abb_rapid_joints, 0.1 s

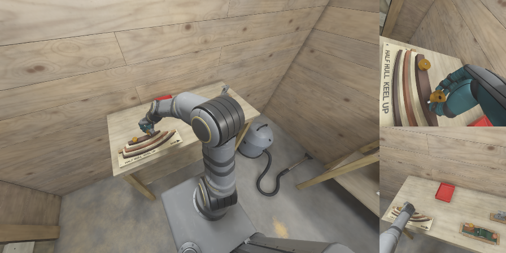R joints 11 11 23 116 35 26 -59, 472 143 1013, -1 0 -100, 75 67 -1, 21, tips 12 20 105, 18 53 106, 3 55 105. Torso joints 587. Base. Camera 8 125 1554, 57 -28 -77, -44 -90 0
MoveAbsJ [11.3,10.9,23.1,116.5,34.9,25.7,-59.4], vmax, fine, tool0;
g_MoveTo 21.3;
Set_thumb [12.3,20.0,104.7];
Set_index [17.7,53.3,106.3];
Set_middle [3.0,54.6,105.4];
Set_torso [586.5];
Set_base [0.0,0.0,0.0];

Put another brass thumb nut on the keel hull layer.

MoveAbsJ [11.6,11.4,23.4,116.9,35.6,24.8,-60.4], vmax, fine, tool0;
g_MoveTo 6.5;
Set_thumb [13.5,30.0,102.7];
Set_index [17.2,44.8,104.0];
Set_middle [3.1,53.2,105.0];
